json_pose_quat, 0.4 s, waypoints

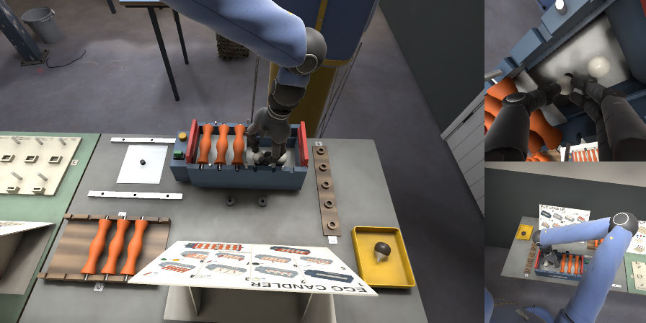R 541 -11 898, 4 -20 -98, 36 92 -17, 15, tips 0 -19 175, 15 19 178, -15 19 177. Base. Camera 1013 112 1570, -52 -20 -83, -34 94 -2
{"arm": {"position": [0.541, -0.011, 0.898], "rotation": [0.040, 0.181, 0.978, -0.096], "gripper": 0.015, "thumb": [0.000, -0.019, 0.175], "index": [0.015, 0.019, 0.178], "middle": [-0.015, 0.019, 0.177]}, "base": [0.000, 0.000, 0.000]}

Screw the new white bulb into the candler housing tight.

{"arm": {"position": [0.540, -0.014, 0.896], "rotation": [0.026, 0.445, 0.894, -0.046], "gripper": 0.010, "thumb": [0.000, -0.017, 0.175], "index": [0.015, 0.016, 0.176], "middle": [-0.015, 0.016, 0.176]}, "base": [0.000, 0.000, 0.001]}
